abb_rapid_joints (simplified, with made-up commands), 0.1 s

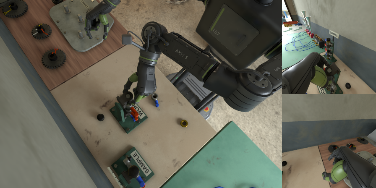R joints 97 85 -90 121 60 -61 94, 490 -356 184, 32 40 -86, 78 -63 0, 27, tips 15 18 124, 15 76 125, 6 43 74, -10 41 66, -21 39 60. L joints 105 -3 -97 79 60 -107 161, 563 -45 228, 57 -17 -81, -29 -96 -1, 15, tips 14 -26 124, 15 -68 125, 6 -45 63, -10 -43 56, -22 -42 51. Torso joints 405. Camera 688 134 796, -27 -26 -93, -78 62 6
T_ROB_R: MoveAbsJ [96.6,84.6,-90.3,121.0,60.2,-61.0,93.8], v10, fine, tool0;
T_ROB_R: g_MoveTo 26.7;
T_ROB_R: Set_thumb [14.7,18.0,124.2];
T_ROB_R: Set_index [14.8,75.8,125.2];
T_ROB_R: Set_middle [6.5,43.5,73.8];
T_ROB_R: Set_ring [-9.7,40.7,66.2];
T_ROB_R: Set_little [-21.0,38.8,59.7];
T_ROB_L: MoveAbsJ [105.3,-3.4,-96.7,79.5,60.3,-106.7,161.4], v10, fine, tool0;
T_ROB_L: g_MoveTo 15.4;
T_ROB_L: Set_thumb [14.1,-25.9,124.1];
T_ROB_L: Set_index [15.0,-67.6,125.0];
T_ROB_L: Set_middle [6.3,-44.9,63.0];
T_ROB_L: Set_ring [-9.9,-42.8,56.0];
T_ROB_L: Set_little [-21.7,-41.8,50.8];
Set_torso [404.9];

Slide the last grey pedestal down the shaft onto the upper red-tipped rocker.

T_ROB_R: MoveAbsJ [96.6,84.6,-90.3,121.0,60.2,-61.0,93.7], v10, fine, tool0;
T_ROB_R: g_MoveTo 27.0;
T_ROB_R: Set_thumb [14.8,17.3,124.2];
T_ROB_R: Set_middle [6.5,43.8,73.1];
T_ROB_R: Set_ring [-9.7,40.6,65.8];
T_ROB_R: Set_little [-20.8,38.8,59.7];
T_ROB_L: MoveAbsJ [100.0,-3.3,-95.9,80.3,55.2,-107.5,162.5], v300, fine, tool0;
T_ROB_L: g_MoveTo 0.3;
T_ROB_L: Set_thumb [18.5,-56.4,113.1];
T_ROB_L: Set_index [20.4,-37.8,113.1];
T_ROB_L: Set_middle [6.3,-45.0,63.0];
T_ROB_L: Set_ring [-10.2,-42.3,56.4];
T_ROB_L: Set_little [-21.4,-41.8,50.7];
